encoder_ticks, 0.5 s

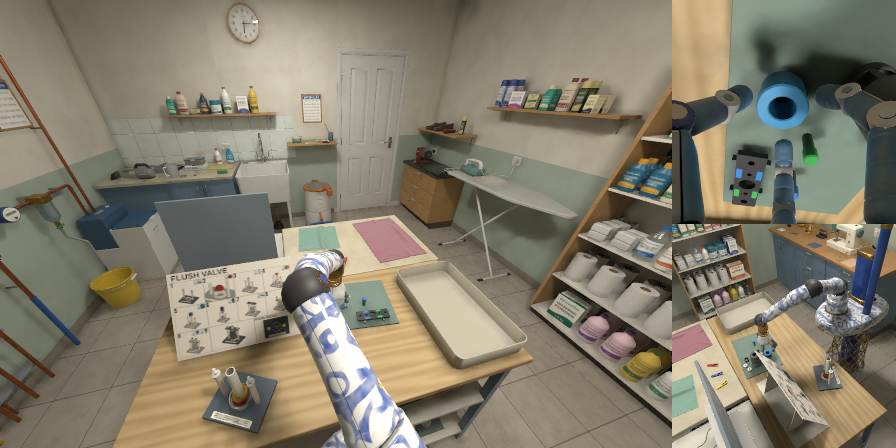R joints -25 60 -44 82 46 58 -7, 607 -16 879, 0 0 -100, 92 -39 0, 58, tips 0 -37 146, 32 19 147, -32 18 146. Torso joints 575. Base. Camera 27 128 1623, 83 -22 -51, -25 -97 0
1764,2726,1543,2978,2569,2702,1969,58,0,-37,146,32,19,147,-32,18,146,575,0,0,2048

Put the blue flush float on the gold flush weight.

1771,2741,1555,2978,2576,2686,1963,58,0,-37,146,32,19,147,-32,18,146,575,0,0,2048
